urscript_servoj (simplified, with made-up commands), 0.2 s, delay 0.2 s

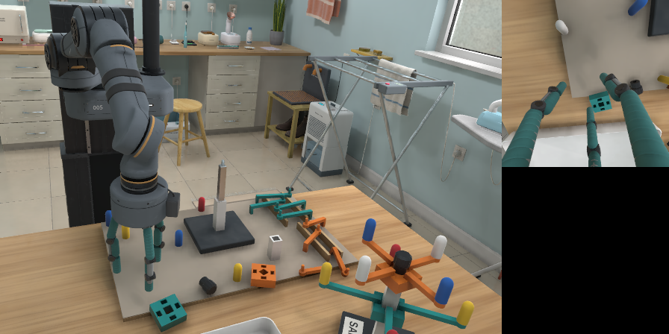R joints 30 -39 63 70 -15 59 -44, 637 -6 906, -6 0 -100, -59 80 4, 80. Torso joints 858. Base. Camera 1318 -126 1467, -81 41 -43, 41 91 9
servoj([0.5251, -0.6797, 1.0961, 1.2302, -0.2558, 1.0246, -0.7702])
rq_move(96)
set_torso([0.858])
set_base([0.000, 0.000, 0.0000])

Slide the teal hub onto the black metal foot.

servoj([0.2466, -0.3737, 1.3500, 0.7656, -0.3365, 1.2766, -0.9699])
